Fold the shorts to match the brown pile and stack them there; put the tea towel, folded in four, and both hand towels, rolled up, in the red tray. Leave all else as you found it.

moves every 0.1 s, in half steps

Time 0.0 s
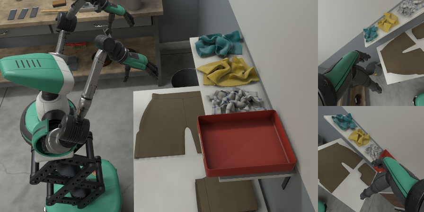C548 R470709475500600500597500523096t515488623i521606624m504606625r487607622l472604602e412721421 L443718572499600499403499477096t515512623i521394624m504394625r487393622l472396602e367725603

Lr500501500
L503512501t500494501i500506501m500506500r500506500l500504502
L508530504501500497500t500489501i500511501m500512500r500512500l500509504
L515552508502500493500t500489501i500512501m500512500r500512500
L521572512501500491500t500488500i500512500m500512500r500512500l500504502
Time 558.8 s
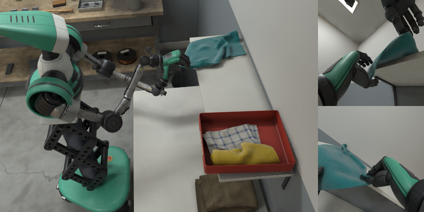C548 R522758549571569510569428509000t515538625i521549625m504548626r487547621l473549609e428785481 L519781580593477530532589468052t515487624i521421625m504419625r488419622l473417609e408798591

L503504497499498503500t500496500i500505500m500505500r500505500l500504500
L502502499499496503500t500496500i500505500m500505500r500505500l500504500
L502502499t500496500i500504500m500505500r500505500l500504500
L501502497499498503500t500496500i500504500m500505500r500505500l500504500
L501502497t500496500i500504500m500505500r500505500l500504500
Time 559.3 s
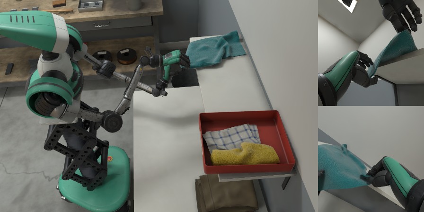C548 R522758549571569510569428509000t515538625i521549625m504548626r487547621l473549609e428785481 L520782579592479533531589468039t515482624i521427625m504427625r488426622l473424609e408798589

L502502499501498502500t500496500i500504500m500505500r500505500l500504500
L502502499501496502500t500496500i500504500m500505500r500505500l500505500
L501502497499496503500t500496500i500504500m500505500r500505500l500505500
L503504497499498503500t500496500i500504500m500505500r500505500l500505500
L503504497499498503500t500496500i500504500m500505500r500505500l500505500
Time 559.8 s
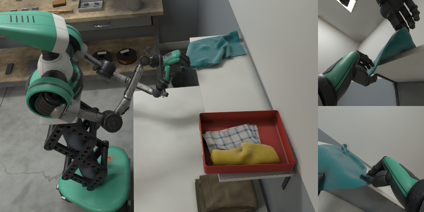C548 R522758549571569510569428509000t515538625i521549625m504548626r487547621l473549609e428785481 L520784579592481535530590468027t515476624i521434625m504435625r488434622l473431609e409798587

L501504497499498503500t500496500i500504500m500505500r500505500l500505500
L501504497499498503500t500496500i500504500m500505500r500505500l500505500
L501504497t500495500i500504500m500505500r500505500l500505500
L501504497499498503500t500495500i500504500m500505500r500505500l500505500
L501504497t500495500i500504500m500505500r500505500l500505500
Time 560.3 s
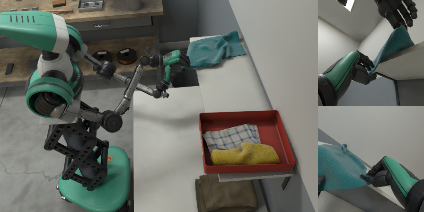C548 R522758549571569510569428509000t515538625i521549625m504548626r487547621l473549609e428785481 L521785578592484537529590468013t515469624i521440625m504442625r488442622l472439609e409797586

L501506497499498503500t500495500i500505500m500505500r500505500l500505500
L501504497501496502500t500495500i500505500m500505500r500505500l500505500
L501504497501496502500t500495500i500505500m500505500r500505500l500505500
L501502497499498503500t500495500i500505500m500506500r500505500l500506500
Lt500495500i500505500m500506500r500505500l500506500
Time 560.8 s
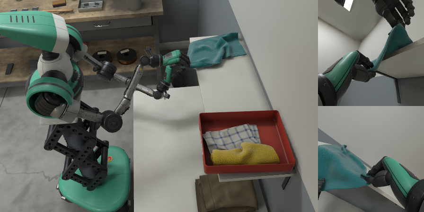C548 R522758549571569510569428509000t515538625i521549625m504548626r487547621l473549609e428785481 L521786578591486539528590468001t515464625i521446626m504449626r488449622l472447610e410797584

Lt500494500i500506500r500505500l500505500
Lt500493500i500506499
Lt500493499i500503499m500504498
Lt500487496i499507498m500506497
Lt501480493i499511496m501507496
L498498501t502476491i499512495m501508496
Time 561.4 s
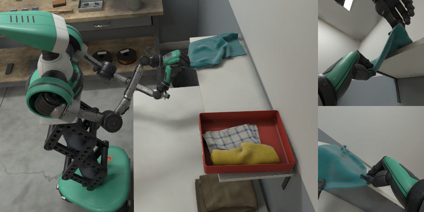C548 R522758549571569510569428509000t515538625i521549625m504548626r487547621l473549609e428785481 L521786578591486539528590468000t516463626i522449626m504451627r488453622l472451609e410797584

L495494504501502504500
R500498500500498500500e508494487 L490490508503504509500
R498498501500496500500e510490480 L485484511505508515500
R497500499500496500500e507490478 L479480513506510519500
R497498499500496500500e506490481 L479476513506512519500e455518560
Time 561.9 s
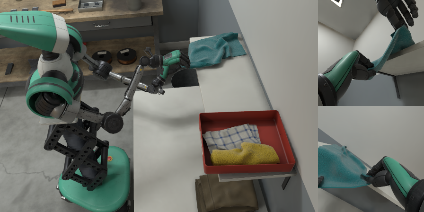C548 R522758549571569511568428511000t515538625i521549625m504548626r487547621l473549609e429783478 L518783580594496533514594470000t516462626i523448626m503452626r488453622l472451609e402802593

R500500500500494500500e508490480 L479478511508514518500
Re508490480 L480478511509514520500
R500502500502496499500 L481476513507512521500
R499500498502496499500e504492482 L483474512507510521500
R499500498500496500500e507488478 L483474512507510521500
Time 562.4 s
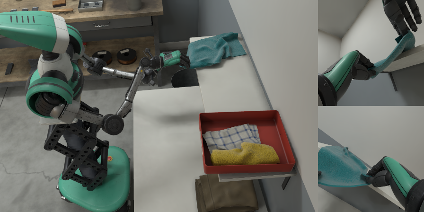C548 R522758549571569514568427513000t515538625i521549625m504548626r487547621l473549609e431781473 L513777582597514522492597476000t517462626i523448626m503452626r488453622l472451609e391805605

R499500498499496498500e508488480 L483472512507512521500
R500502500502496499500e505492484 L483474512507512521500
R502500499500496500500e502494487 L485472511506512519500
R500500500499496498500e499498492 L489472510506512519500
R500502500499496498500 L490472508506512519500
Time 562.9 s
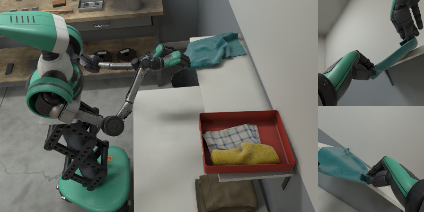C548 R522758549571568517566427516000t515538625i521549625m504548626r487547621l473549609e432779469 L509771584594531512471594484000t517462626i523449626m503452626r488453622l472451609e385805612

R499502498502496499500 L489472506506514519500
R501502497502496499500 L491470505506514519500
R500500500499496498500 L491470505509514520500
R500500500499496498500 L492472503509516520500
R500500500499496498500 L494472502506516519500
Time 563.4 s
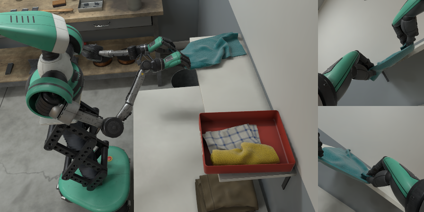C548 R522759549571567520565426518000t515538625i521549625m504548626r487547621l473549609e432779468 L506764585588547503453588496000t517462626i523449626m503452626r488453622l472451609e387796627

R501502497500496500500 L494476502505512515500
Re494510502 L496484501504508511500
L498492501
L498496501501502502500
hold
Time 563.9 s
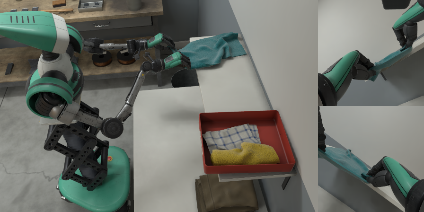C548 R522759549571567521565426519000t515538625i521550625m504548626r487547621l473549609e431781468 L505762585585553500447585501000t517462626i523448626m503452626r488453622l472451609e389788634

hold
Ri499490496m501495497r500501501
R502498499t500507497i500501500m500505500r499510502l497509503
R506496498499498498500t499485500i500522502m500524502r498523503l497523503
R507494496t499470500i501536501m500533501r498537500l499534501
R508494493500498500500t499467499i499532499m500532499r501528499l502526499
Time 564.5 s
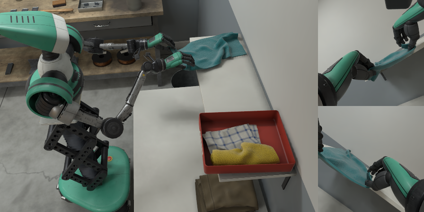C548 R523758549571567521564426520040t515519626i522574628m504574628r485575624l470577612e431780467 L505762585585553500447585501000t517462626i523449626m503452626r488453622l472451609e389788634

R508494491t500479499i499516498m501518498r502515498l502516498
R510496486502498499500t500492499i499508498m500509498r502508498l502509497
R511496482502496499500t500499500
R511498477
R510496473501498496500i500501500r500501500
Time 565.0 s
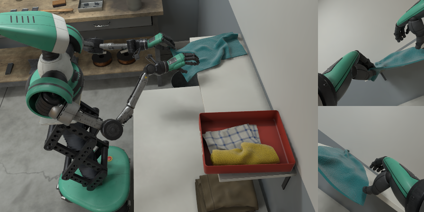C548 R526757544571566524563425520066t515506625i521587625m504587625r488588621l473586610e431779464 L505762585585553500447585501000t517462626i523449626m503452626r488453622l472451609e389788634

R511498471501498496500
R513498470501498496500 L500498500
R513500468501498496500
R510500467503496495500
R509500465503496495500
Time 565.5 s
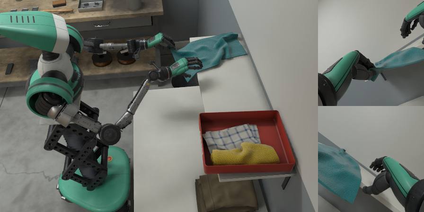C548 R530757536573563526559422521066t515506625i521587625m504587625r488588621l473586610e430780458 L505761585585553500447585501000t517462626i523449626m503452626r488453622l472451609e389788634

R507498466504498492500
R503498465503498490500
R497500467503498490500
R489500468503498490500
R483502470504498488500
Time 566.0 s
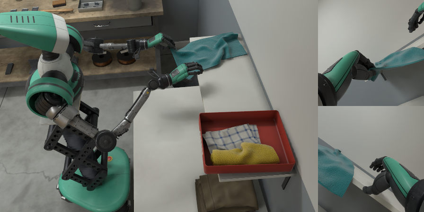C548 R529756527578555530552417520066t515506625i521587625m504588625r488588621l473586610e425782451 L505761585585553500447585501000t517462626i523449626m503452626r488453622l472451609e389788634

R477504476506498485500
R473506484504498486500
R474508492502496489500
R477510495504496492500e475520494
Re484512497
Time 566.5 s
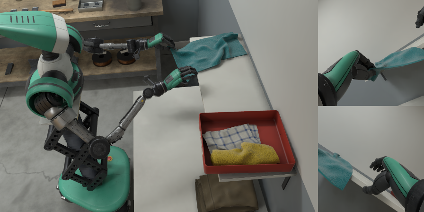C548 R524758523582546533543411518066t515506625i521587625m504588625r488588621l473586610e417790448 L505761585585553500447585501000t517462626i523449626m503452626r488453622l472451609e389788634

R496504499501500497500
hold
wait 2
R500498500
hold
R501498502
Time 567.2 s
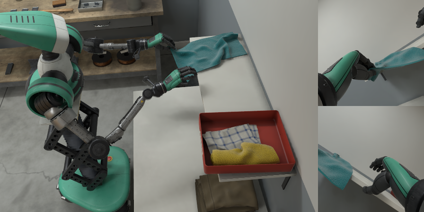C548 R523758523583545533542411517066t515506625i521587625m504588625r488588621l473586610e416791448 L505761585585553500447585501000t517462626i523449626m503452626r488453622l472451609e389788634

hold
hold
hold
Re506486485
Re513470470
Re517458463
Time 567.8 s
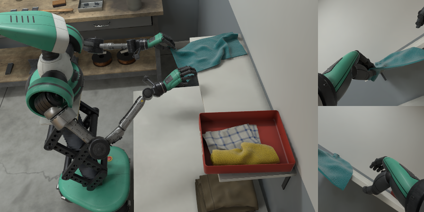C548 R523758524583545533542411517066t515506625i521587625m504588625r488588621l473586610e418788445 L505761585585553500447585501000t517462626i523449626m503452626r488453622l472451609e389788634

Re517454463
R499498498e518450465
Re516450467
R500502500e511464477
R501512502503500495500e501496496
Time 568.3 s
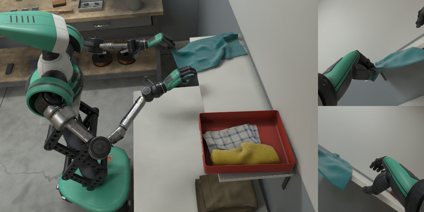C548 R523758524583545533542411517066t515506625i521587625m504588625r488588621l473586610e422776437 L505762585585553500447585501000t517462626i523449626m503452626r488453622l472451609e389788634

R498524507503500490500e490528514
R498532511504500488500
R497536516506502485500
R498536520507502483500
R498532524507502483500
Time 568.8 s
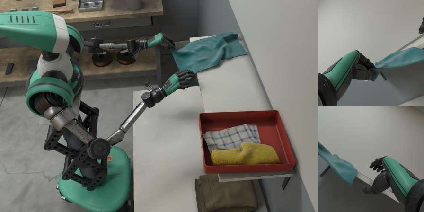C548 R523766527588533535531406512066t515506625i521587625m504588625r488588621l473586610e417788445 L505761585585553500447585501000t517462626i523449626m503452626r488453622l472451609e389788634

R499530528505502484500
R498526532505502484500
R500520536505502484500
R498512539506502485500
R497500541504502488500
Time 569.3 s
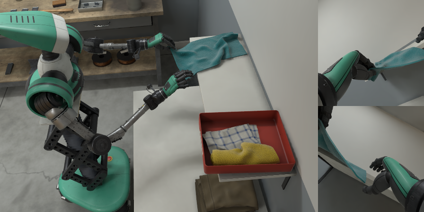C548 R523771535592518534517402506066t515506625i521587625m504588625r488588621l473586610e416795457 L505761585585553500447585501000t517462626i523449626m503452626r488453622l472451609e389788634

R495492542503502490500
R494484534502502493500
R495480523
R496470514
R496466506e508492499
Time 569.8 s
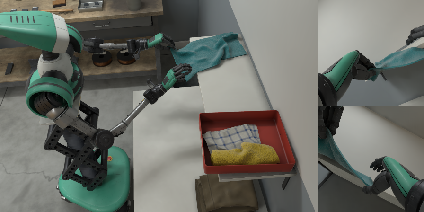C548 R522767543593513533512401504066t515506625i521587625m504588625r488588621l473586610e418795463 L505761585585553500447585501000t517462626i523449626m503452626r488453622l472451609e389788634

R496470501e507492496
R498478501e503496497
R498488501
hold
hold
hold
